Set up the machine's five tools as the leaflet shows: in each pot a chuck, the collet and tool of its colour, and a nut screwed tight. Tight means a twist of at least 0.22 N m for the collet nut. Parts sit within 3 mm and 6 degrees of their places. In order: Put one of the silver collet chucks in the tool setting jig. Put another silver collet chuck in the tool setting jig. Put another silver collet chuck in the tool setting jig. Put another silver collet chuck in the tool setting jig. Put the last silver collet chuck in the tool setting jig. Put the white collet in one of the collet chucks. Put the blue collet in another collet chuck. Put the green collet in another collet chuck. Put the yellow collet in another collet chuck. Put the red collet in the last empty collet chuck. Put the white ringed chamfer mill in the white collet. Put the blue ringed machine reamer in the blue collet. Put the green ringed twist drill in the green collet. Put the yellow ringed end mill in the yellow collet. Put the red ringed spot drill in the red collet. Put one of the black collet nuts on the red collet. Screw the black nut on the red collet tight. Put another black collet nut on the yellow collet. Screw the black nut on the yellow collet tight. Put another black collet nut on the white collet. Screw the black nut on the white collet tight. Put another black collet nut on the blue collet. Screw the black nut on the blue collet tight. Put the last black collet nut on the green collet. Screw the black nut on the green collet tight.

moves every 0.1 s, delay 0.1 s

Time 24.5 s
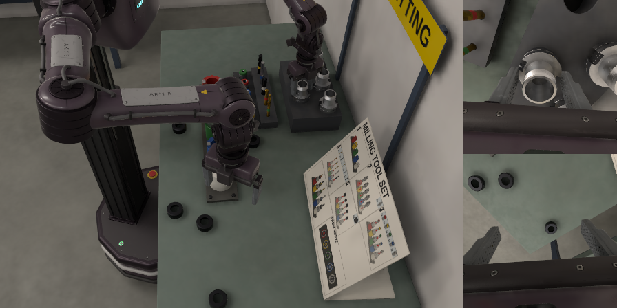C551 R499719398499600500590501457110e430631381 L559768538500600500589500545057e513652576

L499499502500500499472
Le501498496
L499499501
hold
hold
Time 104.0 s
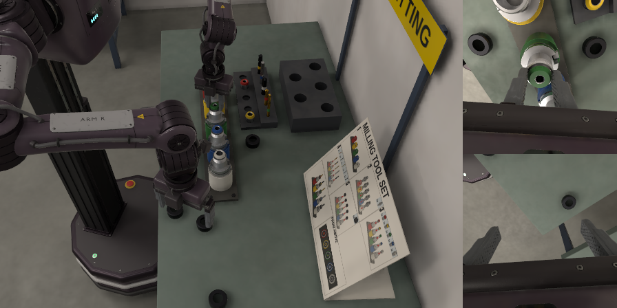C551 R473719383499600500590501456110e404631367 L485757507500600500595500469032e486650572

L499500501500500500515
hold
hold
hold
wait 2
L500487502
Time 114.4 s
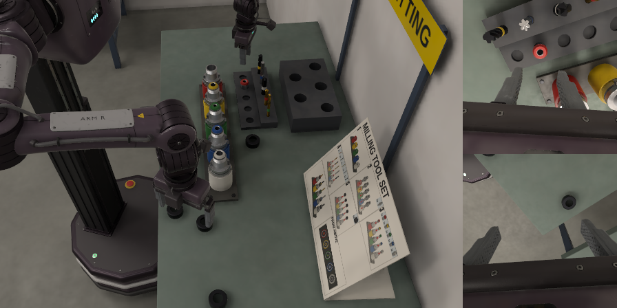C551 R473719383499600500590501456110e404631367 L510757568500600500469500405047e466639605

hold
hold
hold
L499510500
L499522500
L499533501
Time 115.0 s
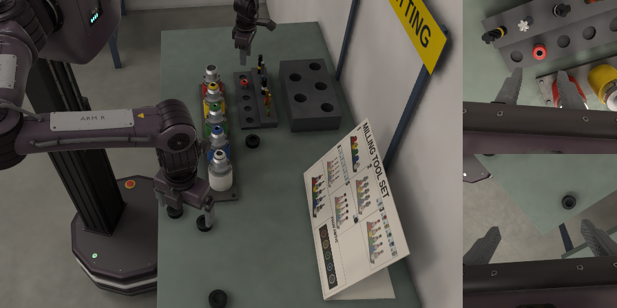C551 R472719383499600500590501456110e404631367 L510760568500600500469500405047e468641604

L499540500
L499543500
L499540500
L499530501
L498519501
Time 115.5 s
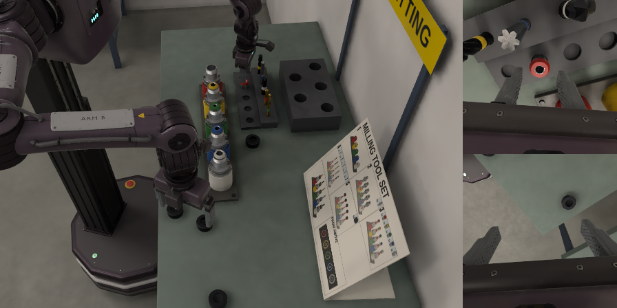C551 R473719383499600500590501456110e404631367 L510782568500600500469500405047e473653594

L499509500
hold
hold
L499499501501500500474
hold
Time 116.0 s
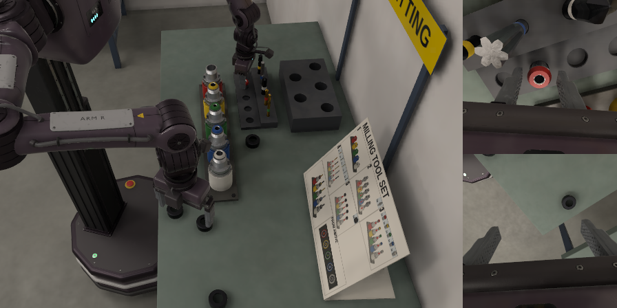C551 R473719383499600500590501456110e404631367 L510786568500600500469500405047e474655593

hold
hold
hold
hold
hold
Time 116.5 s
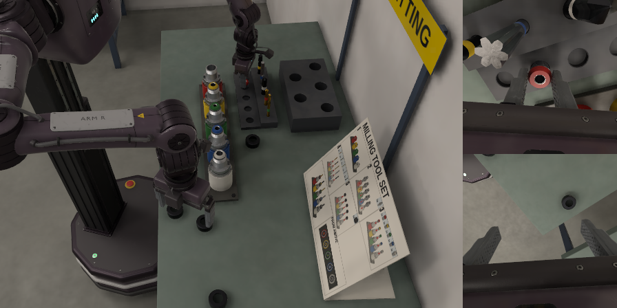C551 R473719383499600500590501456110e404631367 L510786568500600501469500405032e474655593

hold
L499486500
L499471500
L499458500
L498450500
L494447498
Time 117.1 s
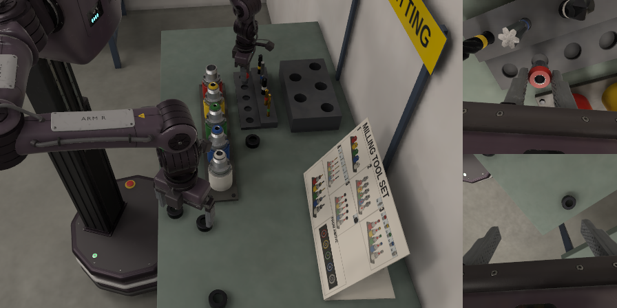C551 R473719384499600500590501456110e404631367 L510775568500600500469501405032e471648599

L489450497500502500500
L484461494500510500500
L480473493500519501500
L476482491500528501500
L472486489500534501500
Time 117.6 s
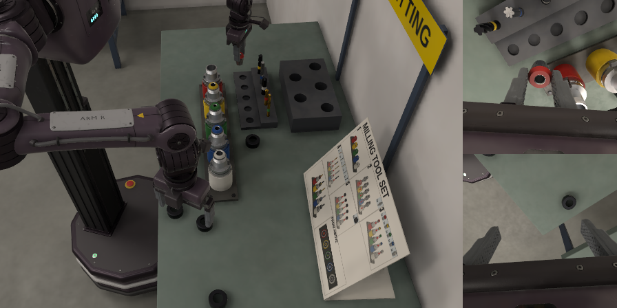C551 R472719384499600500590501456110e404631367 L504752566501600500455500411032e462638609

L467490487500536500500
L464493487500536500500
L466495488500533500500
L471496489500528500500
L479497492500521501500
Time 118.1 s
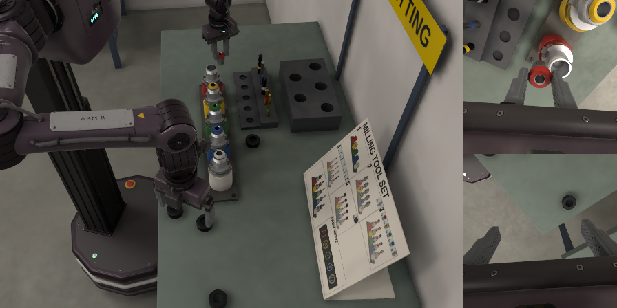C551 R473719384499600500590501456110e404631367 L487747559501600500410501457032e455637613

L486498495500514501500
L492499498
L497499500500502500500
hold
hold
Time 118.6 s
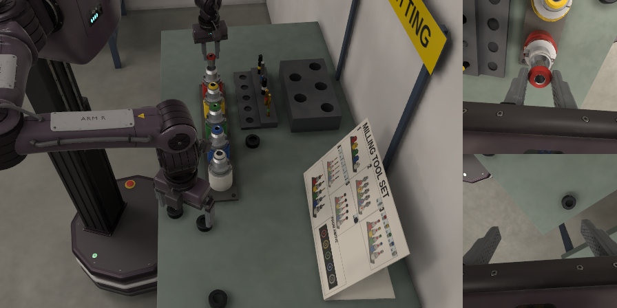C551 R473719383499600500590501456110e404631367 L480746556500600500402500480032e454638614

L498504501
L498509501
L498509501
L499507501
L499507500
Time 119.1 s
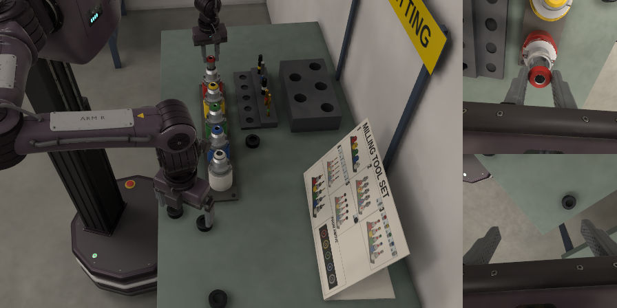C551 R473719383499600500590501456110e404631367 L480749557500600501402500480032e455638613

L499507500499500500500
L499508500
L499509500
L499510500
L500509500
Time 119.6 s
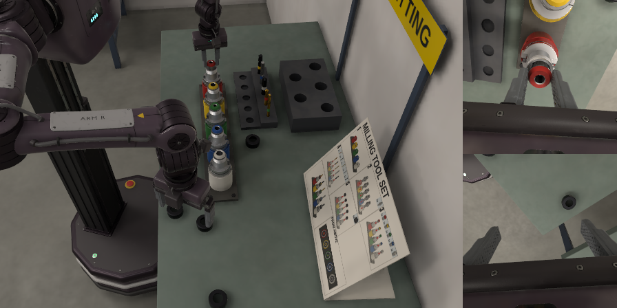C551 R473719384499600500590501456110e404631367 L480754557500600500402500480032e457640612

L499505500
hold
hold
L499500501500500500515
hold
hold
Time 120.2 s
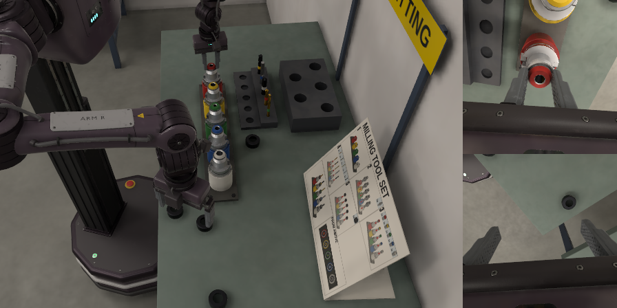C551 R473719383499600500590501456110e404631367 L480757556500600500402500480032e458641611

hold
hold
hold
hold
hold
L500486500
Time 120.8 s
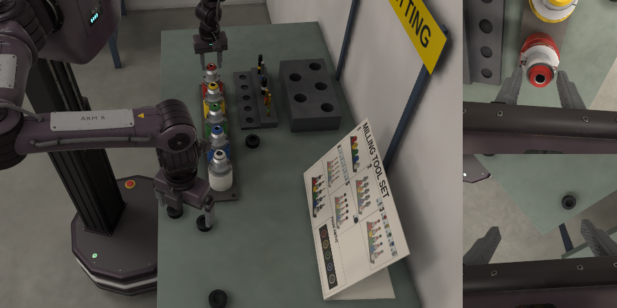C551 R473719383499600500590501456110e404631367 L480757557500600500402500480047e458641611

L504476500500498500500
L520483499500488500500
L536497499500478500488
L546504499500474500500
L550507498500473500500
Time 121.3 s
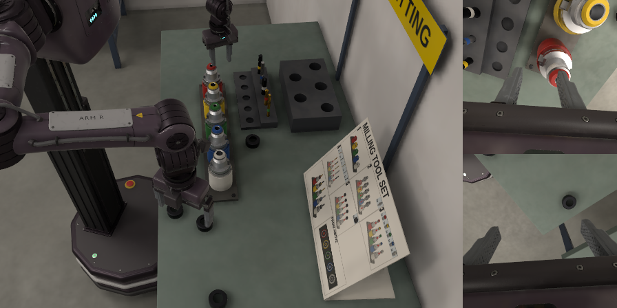C551 R472719383499600500590501456110e404631367 L494752556500600500412500453047e462640608

L550507498500472500500
L549507499500472499500
L547506499500473499500
L543505499500475499500
L533504499500481499500
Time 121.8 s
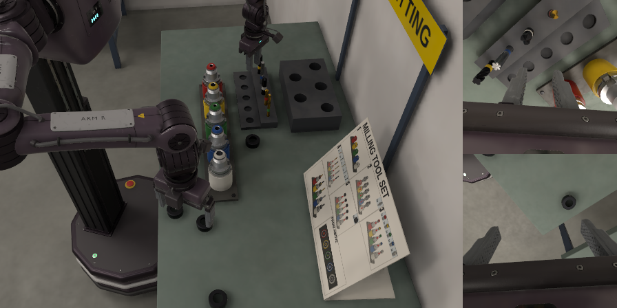C551 R473719383499600500590501456110e404631367 L521756555500600500447500415035e474645596

L522503499500488500500
L511501500500494500500
hold
L498499501500500499500
hold
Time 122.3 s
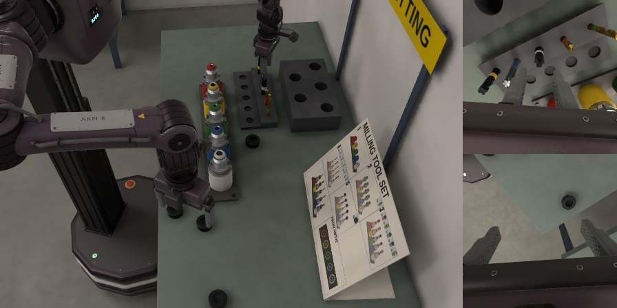C551 R473719383499600500590501456110e404631367 L528757555500600500457500410035e477646592

L499501501
L500508501
L499517501
L499525500
L499531501
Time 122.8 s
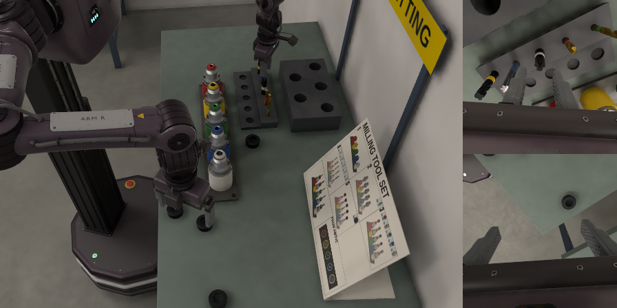C551 R473719383499600500590501456110e404631367 L528764555500600500457500410035e478650589

L499532501500500499500
L499530500
L499523500
L499516500
L499507500
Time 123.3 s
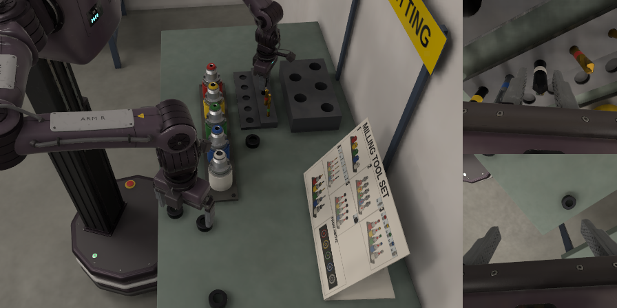C551 R473719383499600500590501456110e404631367 L528779555500600500457500410035e479658583

hold
hold
L499499501500500500465
hold
hold
hold
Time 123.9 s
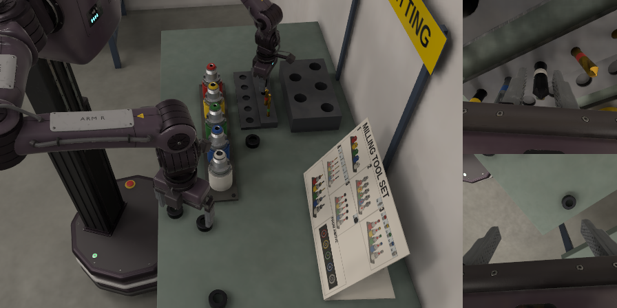C551 R473719383499600500590501456110e404631367 L528779555500600500457500410035e479658582

hold
hold
L499499500
hold
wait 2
L499485500
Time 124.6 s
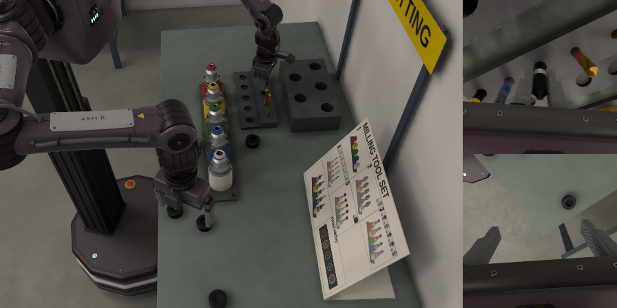C551 R473719383499600500590501456110e404631367 L528779555500600500457500410017e479658582

L499470500
L498456501e500474515
L497448499
L495447491
L491453481500501500500
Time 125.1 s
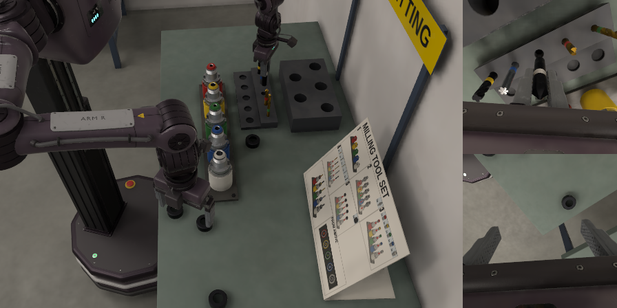C551 R473719384499600500590501456110e404631367 L527756553501600500457500410017e477645592

L486464468500502500500
L483475458501504501500
L481485451501505501500
L481491450500504500500
L480494450499503500500
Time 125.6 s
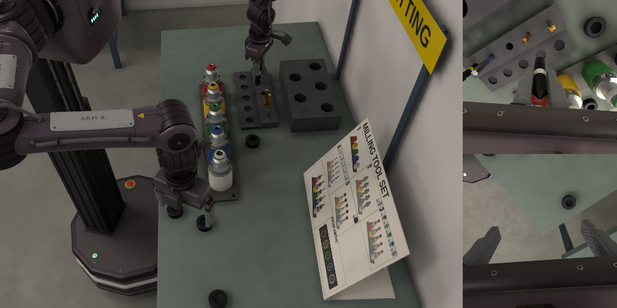C551 R473719383499600500590501456110e404631367 L518744530501600500451501413017e481643586

L479494451500504500500
L479494451500504500500e515502466
L480494451500504500500e514500464
L480494451499504500500
L480494450500504500500
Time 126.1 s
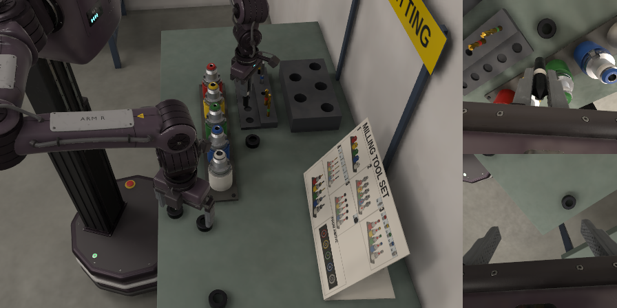C551 R473719383499600500590501456110e404631367 L508742505501600500445501416017e487644572

L480494451500504500500
L480494451500504500500
L479494451499504500500e504493451
L479494451499504500500e501490450
L481493452500503500500
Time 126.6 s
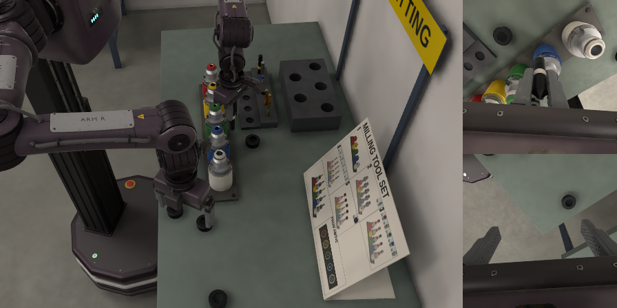C551 R473719383499600500590501456110e404631367 L497739474500600500438500421017e491643543

L481494455500503500500
L484495464499503500500e493495461
L489496475499502500500e494490469
L495496488499501499500
hold
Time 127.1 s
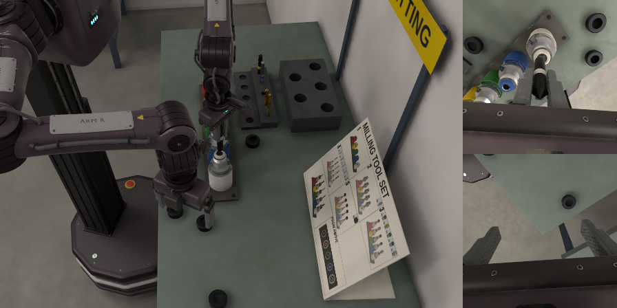C551 R473719383499600500590501456110e404632367 L490737457500600500435500424017e488641527

hold
hold
hold
hold
L498504500501500501500
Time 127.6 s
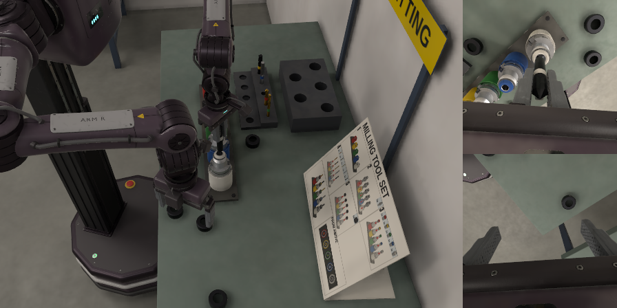C551 R473719383499600500590501456110e404632367 L490737457501600500435500424017e488640526

L497509501
L498509502
L500506502
L500504502
L499505501
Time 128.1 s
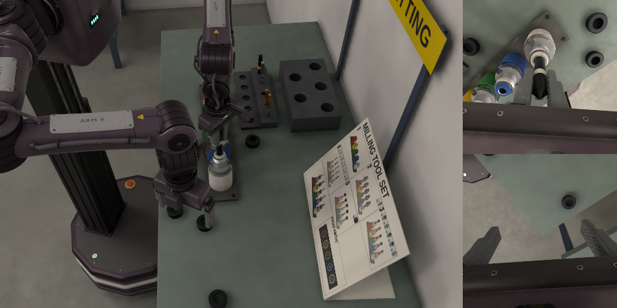C551 R473719383499600500590501456110e404632367 L490741457500600501435500424017e487643524

L499507501
L499510501
L499512501
L499512501
L499512501
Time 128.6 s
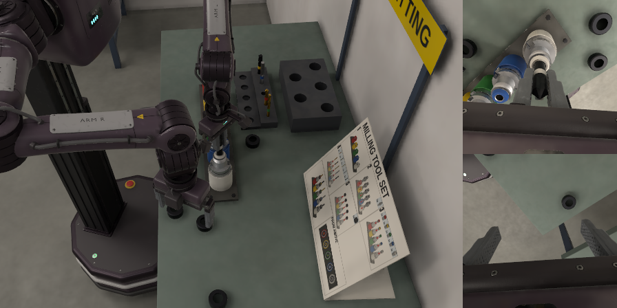C551 R473719383499600500590501456110e404632367 L489748457500600501435500424017e486647523

L499510501
L499505501
L499501501
hold
hold
L499500501499500500518
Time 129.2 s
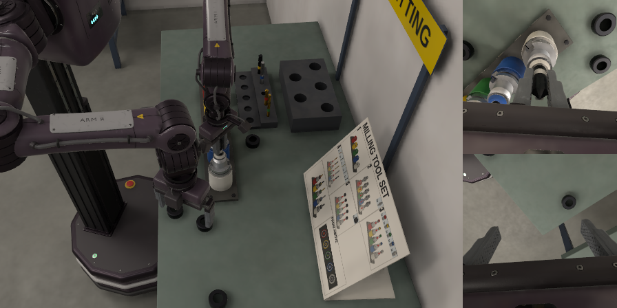C551 R472719383499600500590501456110e404632367 L489751457500600501435501424017e486648522

hold
hold
L499500501500500500500
hold
hold
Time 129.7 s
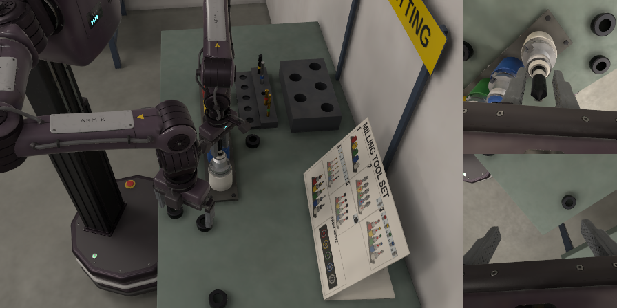C551 R473719383499600500590501456110e404632367 L489751456500600500435500424035e486648523

hold
hold
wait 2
L500499503
hold
hold
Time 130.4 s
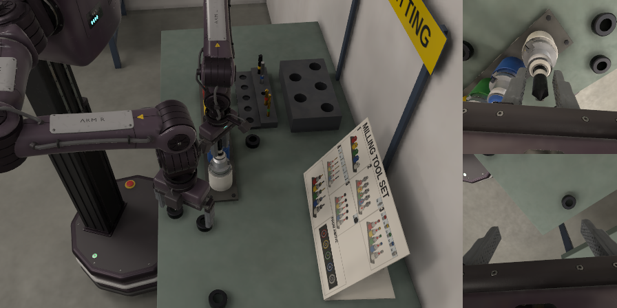C551 R473719383499600500590501456110e404632367 L490751457500600500435500424035e486648523

hold
L499485501
L499470501500500500496
L499458503
L500453507500499500500e505468509
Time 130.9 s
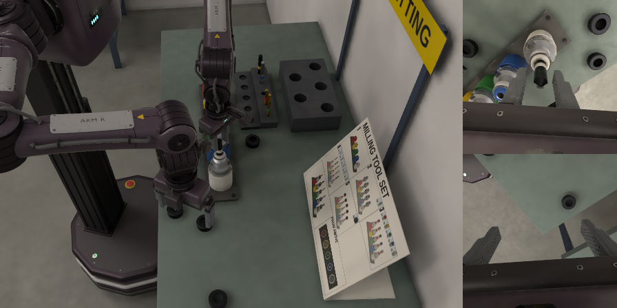C551 R473719383499600500590501456110e404632367 L490740457500600500435500424035e488642526

L505463521500495500500
L510479536500491500500
L514497547500488500500
L516508551500487500500
L515513551500487501500
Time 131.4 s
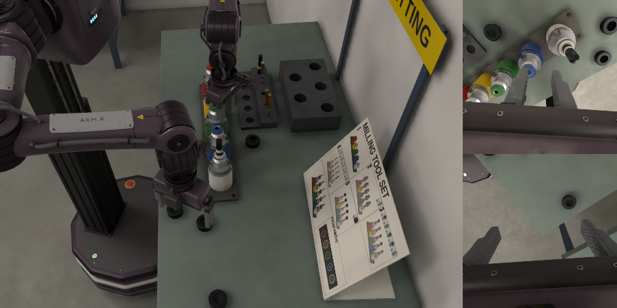C551 R472719383499600500590501456110e404631367 L495730473501600500447500415031e491635540

L515513550500487500500
L514513549500487500500
L514513549500487500500
L515513550501487500500
L515513550500487500500e490502535
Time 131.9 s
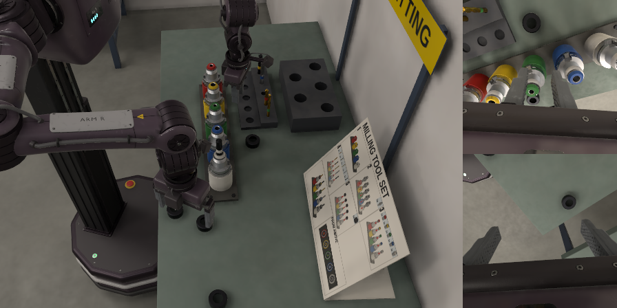C551 R472719383499600500590501456110e404631367 L504738500500600500470500405031e490638564

L515513551500487500500e489502532
L515512551500487500500e487501532
L515513550500487500500
L515513549500487500500
L515512550500487500500
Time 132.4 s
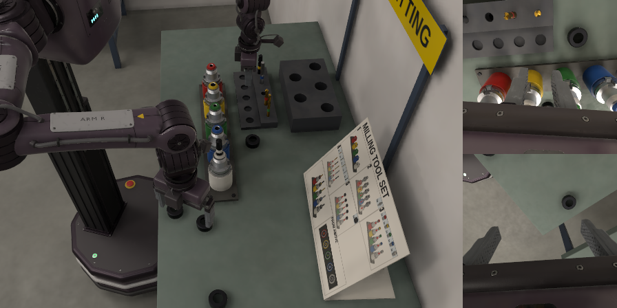C551 R473719383499600500590501456110e404631367 L514746530500600500497500400031e481640586

L515512550500487499500
L515513550500487499500
L515513549500487500500
L515512548500487500500e492502509
L514512547500488500500e494502506
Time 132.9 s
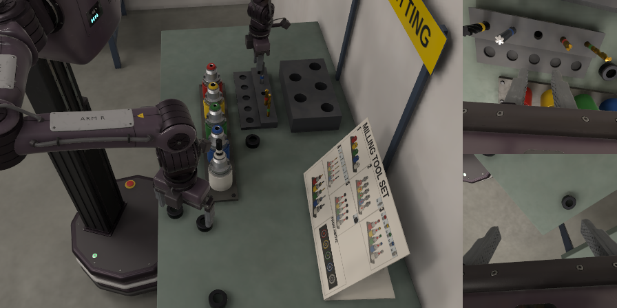C551 R473719384499600500590501456110e404631367 L522753558500600500522500403031e474642596

L511509537500490499500e496503504
L507506526501493499500e500503500
L503502514501496500500
hold
hold
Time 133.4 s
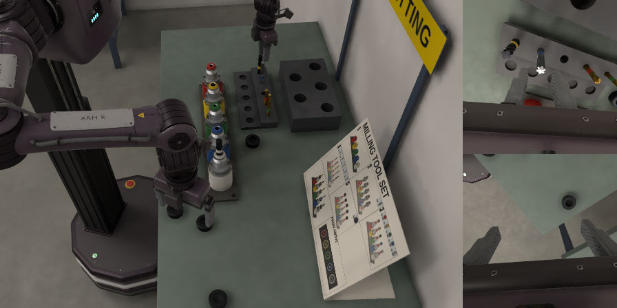C551 R473719384499600500590501456110e404631367 L527757570500600500534500406031e473643598

hold
hold
L499500499
L498500498
hold
L499499500
